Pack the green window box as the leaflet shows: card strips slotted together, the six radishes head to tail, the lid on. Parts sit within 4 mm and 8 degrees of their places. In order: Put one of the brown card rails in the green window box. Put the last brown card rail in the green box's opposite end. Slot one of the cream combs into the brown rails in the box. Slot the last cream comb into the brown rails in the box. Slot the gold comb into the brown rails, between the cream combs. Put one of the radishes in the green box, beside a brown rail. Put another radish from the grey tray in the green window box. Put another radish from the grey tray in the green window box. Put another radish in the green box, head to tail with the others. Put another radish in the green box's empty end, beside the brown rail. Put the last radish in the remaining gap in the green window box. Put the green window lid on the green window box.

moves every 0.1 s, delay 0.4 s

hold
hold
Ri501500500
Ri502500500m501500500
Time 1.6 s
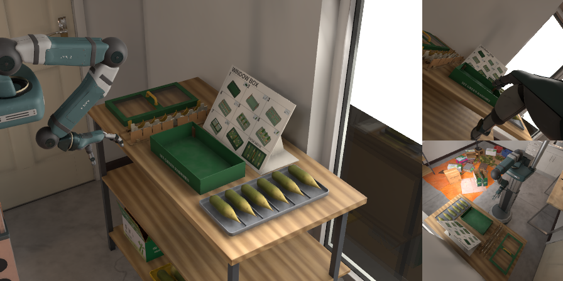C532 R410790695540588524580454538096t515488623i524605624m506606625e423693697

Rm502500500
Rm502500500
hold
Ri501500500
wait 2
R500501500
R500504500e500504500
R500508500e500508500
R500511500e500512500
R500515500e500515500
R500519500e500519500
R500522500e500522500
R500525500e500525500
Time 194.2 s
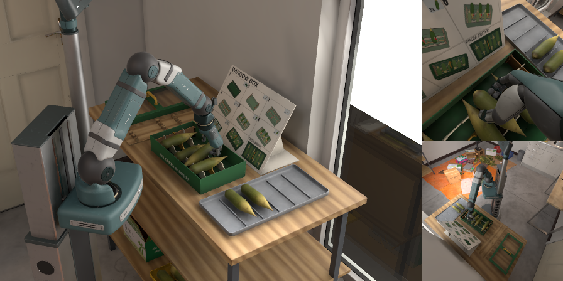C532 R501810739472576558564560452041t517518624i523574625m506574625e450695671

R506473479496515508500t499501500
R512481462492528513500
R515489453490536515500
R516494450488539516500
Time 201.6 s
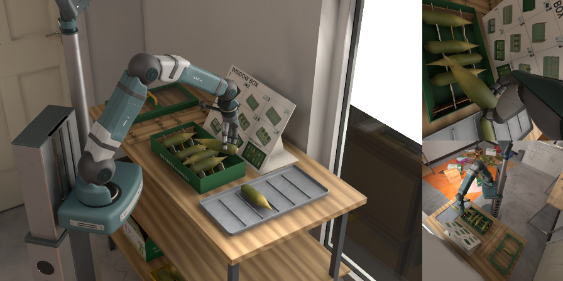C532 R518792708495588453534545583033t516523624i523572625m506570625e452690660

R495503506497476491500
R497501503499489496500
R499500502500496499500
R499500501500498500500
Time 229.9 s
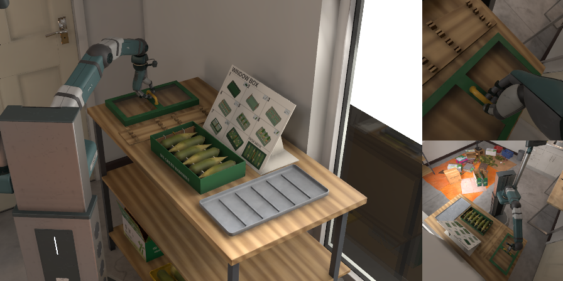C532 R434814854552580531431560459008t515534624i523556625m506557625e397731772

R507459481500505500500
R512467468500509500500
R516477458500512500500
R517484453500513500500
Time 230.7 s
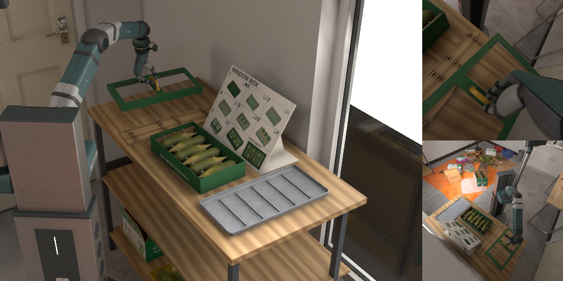C532 R439790841555580525427561468008t515534624i523556625m507556625e397711761

R518488452500516500500
R518488453500517500500
R520490454499517500500
R523494454499518501500
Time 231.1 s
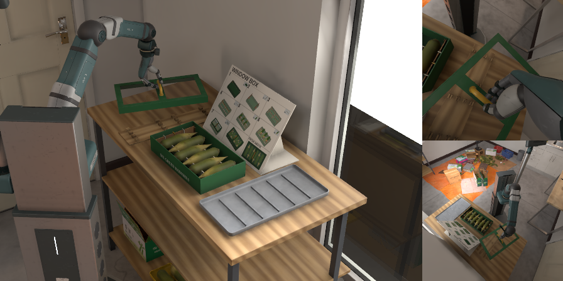C532 R448784818559580511422560486008t515534624i523556625m507556625e398698747

R526498455499519501500
R528501456500520500500
R531504459500520500500
R533507461500520500500
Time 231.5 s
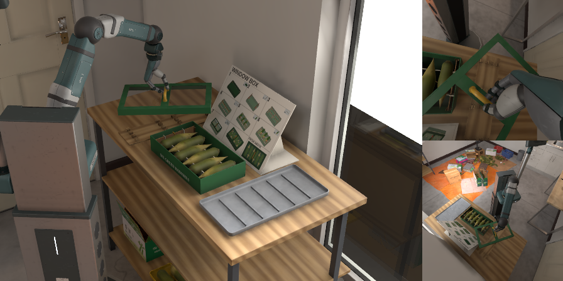C532 R456780797560580497420560505008t515534624i523556625m507556625e398690735

R535510462500520500500
R535511462500520500500
R535512462500520500500
R536512463500520500500
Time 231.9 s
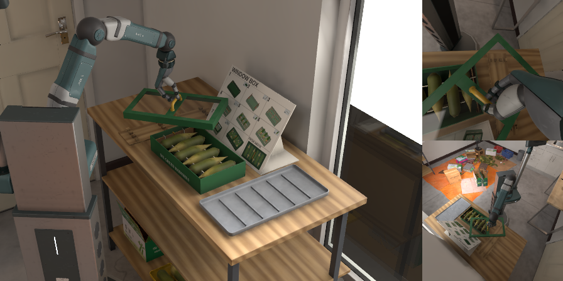C532 R469781778557580479425560528008t515534624i523556625m507556625e402688728

R536512463500520500500
R535511463500519500500
R531510466500517500500
R526508472500514500500
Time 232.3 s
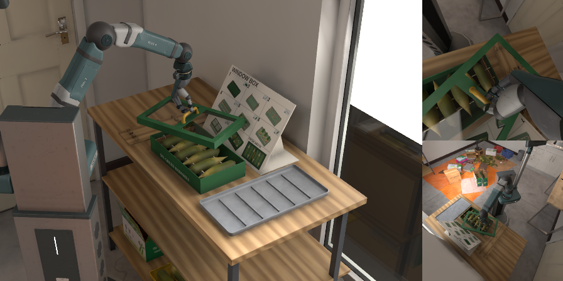C532 R483786761548580463437560549008t515534624i523556625m507556625e410690724

R515505484500508500500
hold
hold
R499499501500500499500
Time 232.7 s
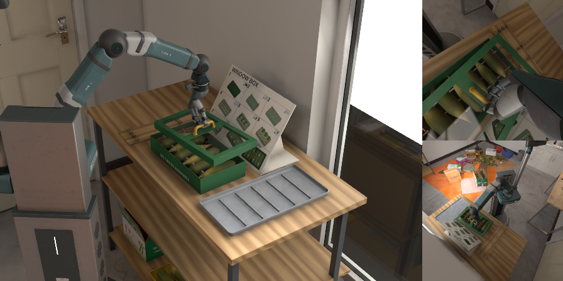C532 R497791746536580452451560564008t515534624i523556625m507556625e420696721

hold
hold
hold
hold
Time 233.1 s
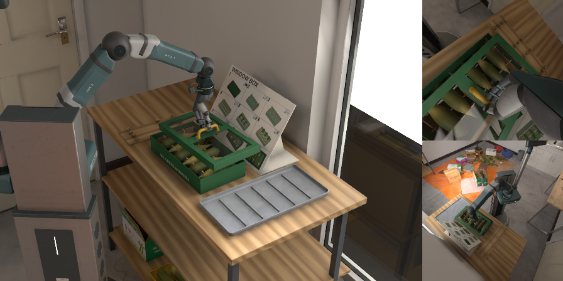C532 R499791743534580450454560566008t515534624i523556625m507556625e423698719

hold
hold
hold
hold
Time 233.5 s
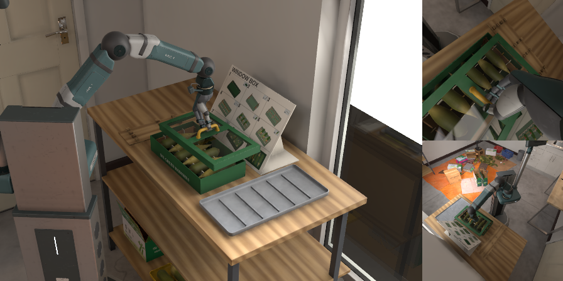C532 R499791743534580450455560566008t515534624i523556625m507556625e423697719

hold
hold
hold
hold
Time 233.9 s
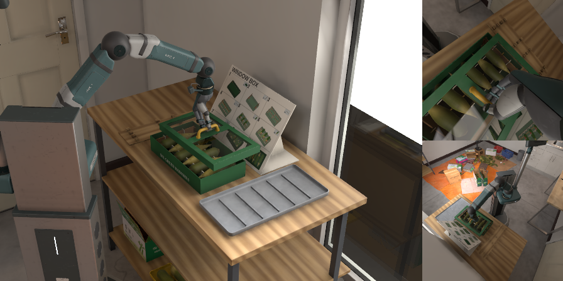C532 R499791743534580450455560566008t515534624i523556625m507556625e423697719

R488501497
R476503494500501501500
R471506492
R475510493
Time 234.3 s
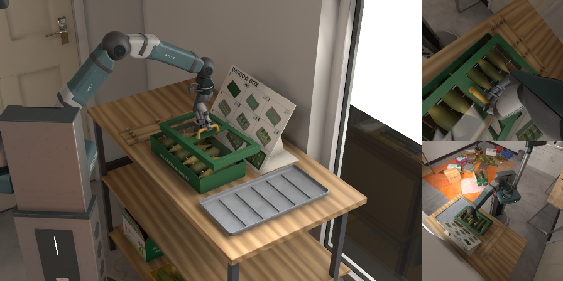C532 R499791743534580450455560566008t515534624i523556625m507556625e423697719

R486508496500500501500
R495504499
hold
hold
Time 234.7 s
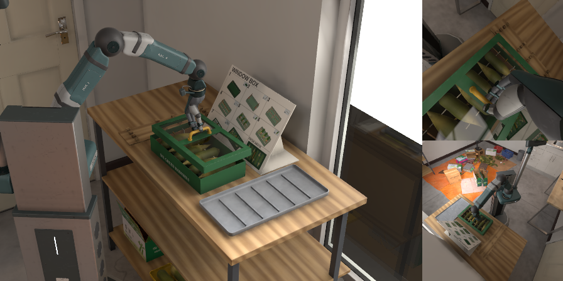C532 R490794741533580450455560566008t515534624i523556625m507556625e418693718

hold
R500504499500501500500
R501508498
R501510499t502509497m499494497
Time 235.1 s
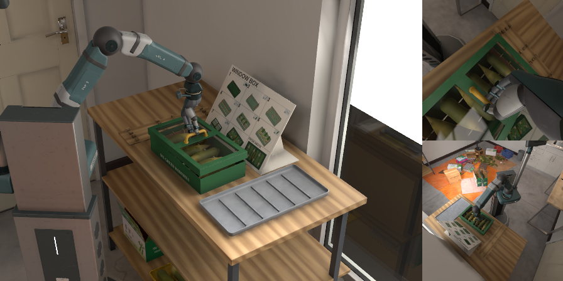C532 R488795740533580450455560566008t515534624i523556625m507556625e417692717

R500510500
R499510500
R500510500
R500510500
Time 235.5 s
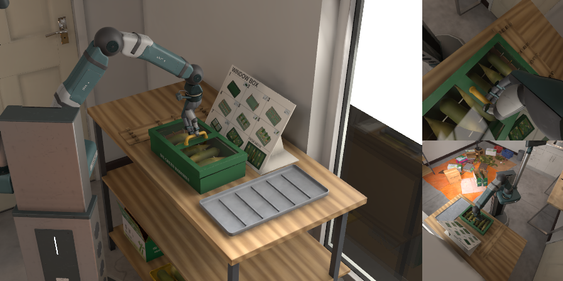C532 R488797740532580449455560566008t515534624i523556625m507556625e418693718

R500509500
R499506500
R499502500
hold
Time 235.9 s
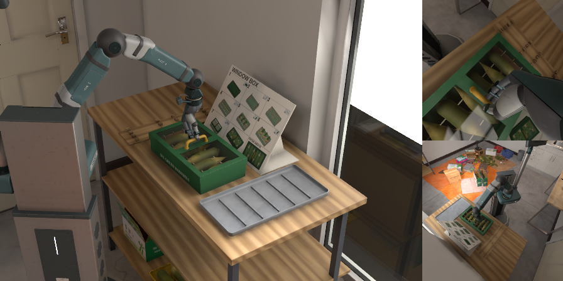C532 R488802740532580449455560566008t516533624i523556625m506556625e419694718

hold
Rt501505499i499497499m500498499
Rt500501500i500500501m500500501
Rt500498500i500502500m500502500
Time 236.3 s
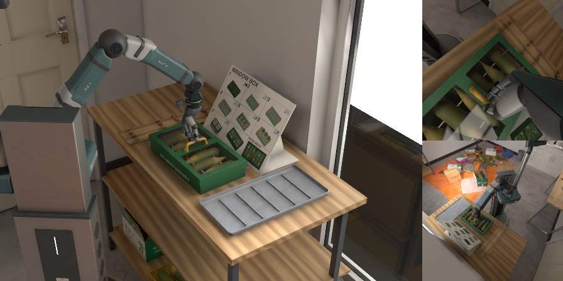C532 R488804740532580449455560566008t516533624i523556625m506556625e420695719

Rt500496500i500504500m500504500
R500500500t500489500i500512499m500513499
Rt500487500i500518499m500517499
Rt500491500i500514500m500513500
Ri500507500
hold
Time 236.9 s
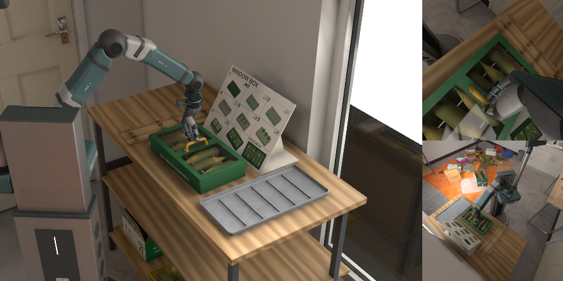C532 R488804740532580449455560566012t516531624i523558626m506558625e420695719

hold
R500496500
R500490500
R500482500
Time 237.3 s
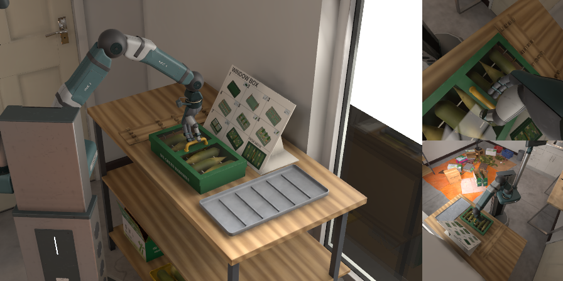C532 R488804740532580449455560566040t515520624i523574625m506574625e420695719

R500476500
R495468498
R488459495
R479456492
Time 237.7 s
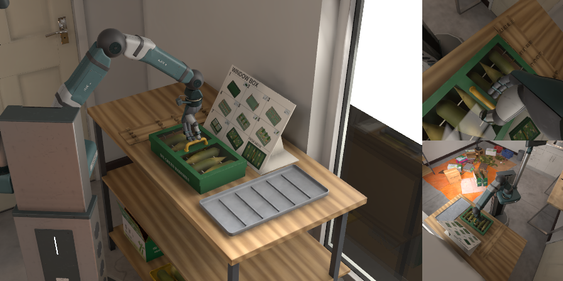C532 R488802740532580449455560566040t515519624i523574625m506575625e420694719

R472459489
R475471491
R487486495
R497497499
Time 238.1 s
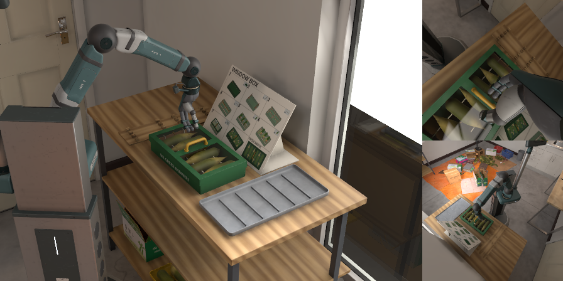C532 R486789739532580449455560566040t515519624i523574625m506575625e413689716

hold
R500500500
hold
hold
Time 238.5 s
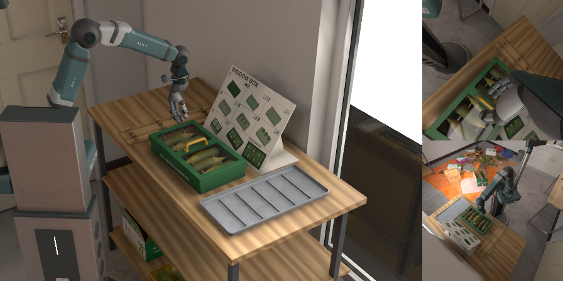C532 R476777735533580450455560566040t515519624i523574625m506575625e401683711

hold
hold
hold
hold
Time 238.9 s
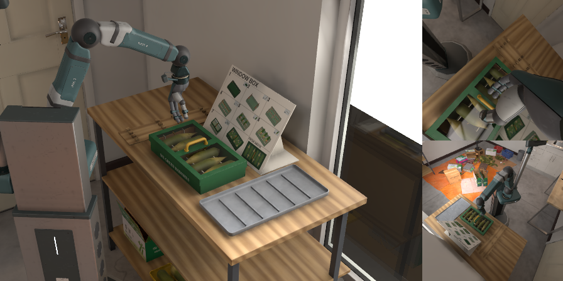C532 R476777735532580449455560566040t515519624i523574625m506575625e401683711

hold
hold
hold
hold
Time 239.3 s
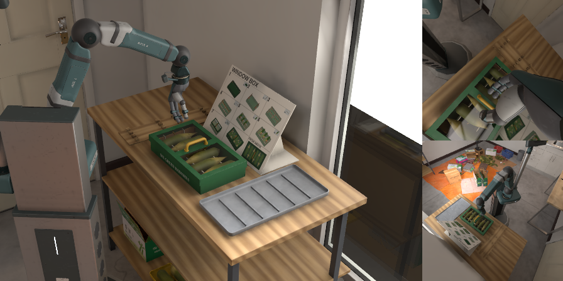C532 R476777735532580449455560566040t515519624i523574625m506575625e401683711

hold
hold
hold
hold
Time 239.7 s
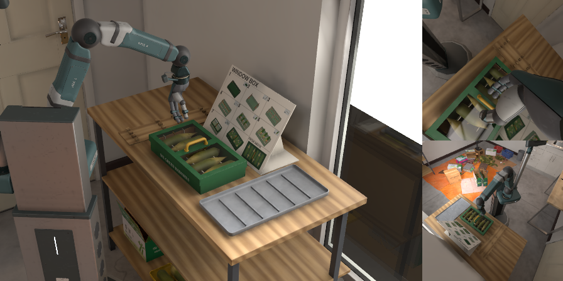C532 R476777735532580449455560566040t515519624i523574625m506575625e401683711

done
